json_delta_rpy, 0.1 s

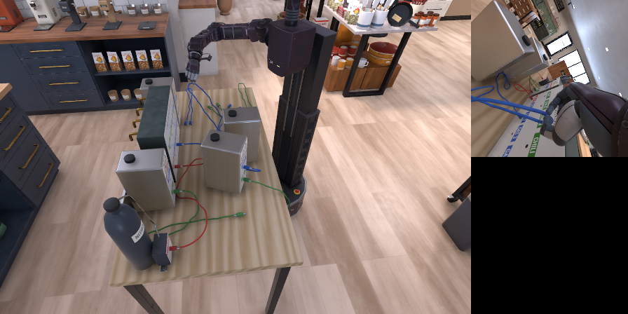R 518 -145 1175, 40 9 -91, 35 91 24, 0, tips 14 28 91, 16 42 92, 5 37 55, -8 36 48, -18 34 44. Base. Camera 933 955 1830, -36 -60 -71, -85 52 0

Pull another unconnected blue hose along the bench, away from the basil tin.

{"arm": {"position": {"x": -6.3, "y": 4.4, "z": 15.6}, "rotation": {"roll": 0.3, "pitch": 0.3, "yaw": -0.2}, "thumb": {"thumb_x": -0.5, "thumb_y": 1.0, "thumb_z": -0.8}, "index": {"index_x": 0.1, "index_y": -1.1, "index_z": -0.9}}}
